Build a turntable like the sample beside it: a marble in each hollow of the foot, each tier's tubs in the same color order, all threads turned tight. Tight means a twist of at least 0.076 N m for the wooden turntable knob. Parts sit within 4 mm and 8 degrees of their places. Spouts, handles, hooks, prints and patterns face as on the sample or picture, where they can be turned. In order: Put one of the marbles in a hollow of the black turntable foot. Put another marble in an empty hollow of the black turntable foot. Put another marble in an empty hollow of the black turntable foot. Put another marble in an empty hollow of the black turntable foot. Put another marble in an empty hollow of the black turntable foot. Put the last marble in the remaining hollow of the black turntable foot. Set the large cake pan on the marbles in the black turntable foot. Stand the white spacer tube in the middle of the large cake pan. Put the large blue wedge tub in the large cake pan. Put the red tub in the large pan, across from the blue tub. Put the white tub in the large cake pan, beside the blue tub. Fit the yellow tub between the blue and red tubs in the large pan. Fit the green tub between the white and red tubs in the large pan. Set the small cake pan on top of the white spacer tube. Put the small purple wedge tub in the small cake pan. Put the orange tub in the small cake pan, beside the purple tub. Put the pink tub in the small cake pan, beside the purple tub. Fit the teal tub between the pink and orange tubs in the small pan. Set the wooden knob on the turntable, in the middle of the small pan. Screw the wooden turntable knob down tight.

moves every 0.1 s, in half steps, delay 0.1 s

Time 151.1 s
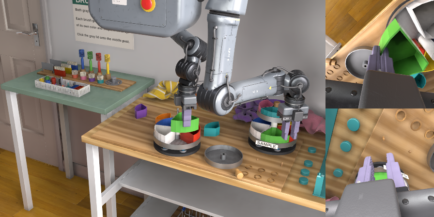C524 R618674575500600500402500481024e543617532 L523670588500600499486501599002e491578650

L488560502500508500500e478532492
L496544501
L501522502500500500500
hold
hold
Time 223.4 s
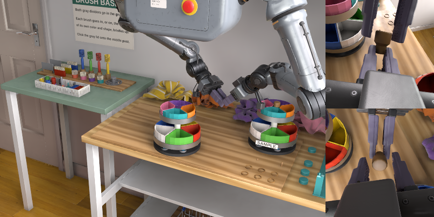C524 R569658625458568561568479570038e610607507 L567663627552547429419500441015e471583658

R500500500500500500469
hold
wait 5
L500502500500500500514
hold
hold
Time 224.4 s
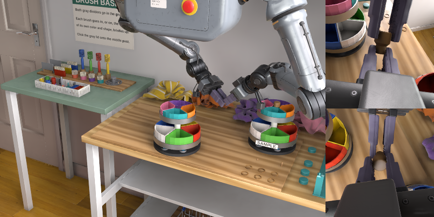C524 R569658624458568560568479570024e610607507 L567663627552547429419500441015e472583658

hold
hold
hold
R502496495 L496494506
R506488489 L488488518
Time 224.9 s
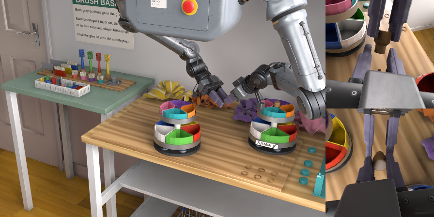C524 R569658624458568561568479570024e610607507 L567663628552547429419500441029e471583658

R499486487497496497500 L477488529503500503500
R485490489493490494500 L464492539509500507500
R464492491487486490500 L453500548515500511500
R447492492483482485500 L444512552522500517500
R438492491480478484500 L440518553528500521500
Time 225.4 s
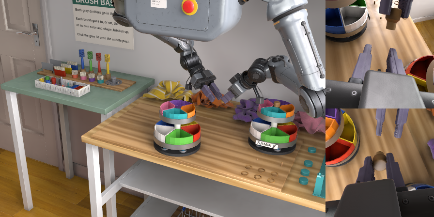C524 R564655621458574552561481577024e612607510 L558662637549556434420500441029e466578662

R437492490480476483500 L439518556529500523500
R439492489481476480500 L437518557529500523500
R440492491481476480500e488508616 L437518557528500521500
R442492492483478481500e498494624 L440516553528500521500
R450492495486480482500e522472634 L449512550525502518500
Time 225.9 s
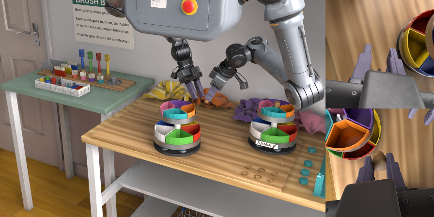C524 R545652618465589528538487592024e610611541 L539667655534583455420500440029e456568666

R454492493487480484500e543444649 L452514542522502517500
R456492493488480481500e540418663 L453514544522500517500
R453494492488480481500e515404665 L450512545523500519500
R450494490487480479500e481398660 L445512549526500520500
R448490489486480478500e446394651 L440514553527500519500
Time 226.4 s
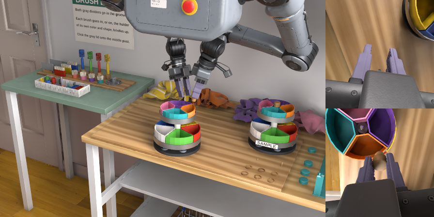C524 R534650617477596514520491598024e617595575 L526671666520594473419500441029e454564667

R444490491487478475500e417394633 L435512558528500521500
R445490493489476474500e398402608 L437512557528500521500
R452492494491480478500e400418577 L448510548525500518500
R465498495493486483500e422442546 L464508533516500513500
R479508496498490490500e448462526 L480504519509500507500
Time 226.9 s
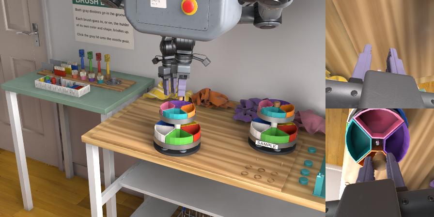C524 R520648615497600502499498600024e594568608 L510674680502600497419500441029e451561668

R488522498e473476513 L492502506504500505500
R496524500e490486507
hold
R500502500
L500500500
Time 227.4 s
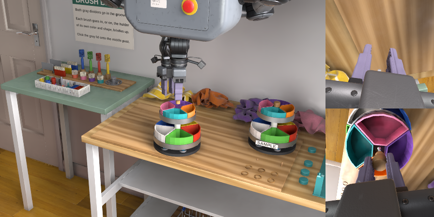C524 R518652615500600501496499600024e587562612 L509674682500600500419500441029e451561668

hold
R500504500
R500512500e494494502
R500518500e491492504
R500518500e491492504
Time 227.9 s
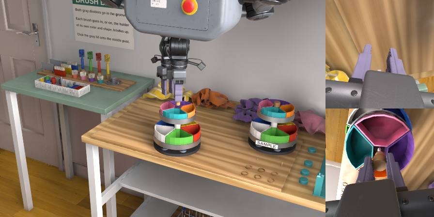C524 R518654615500600502496498600024e586561612 L509674682500600500419500441029e451561668

R502518499497500499500e493494503
R500514500e496502500
R500512500500500500500
R500510500
R500506500
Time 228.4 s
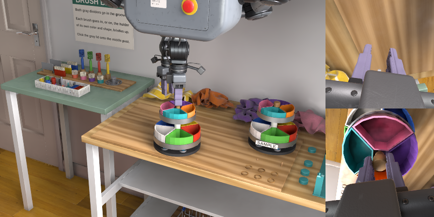C524 R518658615501600501496499600024e585561612 L509674682500600500419500441029e451561668

hold
hold
R500500500500456500500
R500500500500412500500
R500500500500400500500e496484506
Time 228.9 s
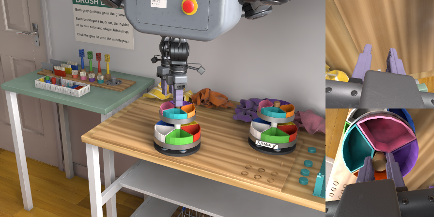C524 R518659615500600501473499596024e584560612 L509674682500600500419500441029e451561668

R500500500500400500500
R500500500500400500500e504498500
R500500500500398500500e504502498
R502500499500398500500e504502498
R500500500500400500500e504504498
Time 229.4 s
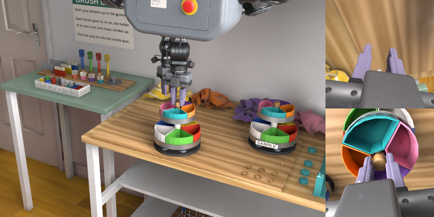C524 R518659615500600501405499532024e584558613 L509674682500600500419500441029e451561668

R499500498500398500500e500502500
R502500499500398500500e504504498
R502500499500398500500
R500500500500400500500e500498500
R500500500500400500500e502504499
